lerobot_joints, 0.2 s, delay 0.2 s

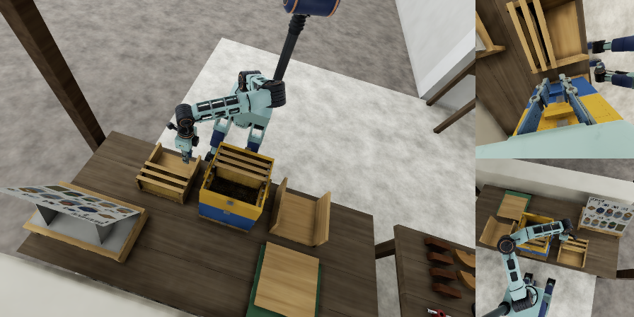R joints -32 57 -81 97 -123 -79 30, 507 -153 299, 0 0 -100, -100 0 0, 25. Torso joints 362. Base. Camera 1046 104 1228, -55 -3 -83, -28 95 15
{"j1.pos": -31.5, "j2.pos": 56.9, "j3.pos": -81.2, "j4.pos": 96.9, "j5.pos": -122.6, "j6.pos": -79.1, "j7.pos": 30.4, "grip.pos": 18, "t1.pos": 361.8, "forward.pos": 0.0, "left.pos": 0.0, "turn_left.pos": 0.0}

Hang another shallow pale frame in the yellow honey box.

{"j1.pos": -20.1, "j2.pos": 63.3, "j3.pos": -73.8, "j4.pos": 94.7, "j5.pos": -116.5, "j6.pos": -73.1, "j7.pos": 23.0, "grip.pos": 18, "t1.pos": 361.2, "forward.pos": 0.1, "left.pos": 0.0, "turn_left.pos": 0.0}
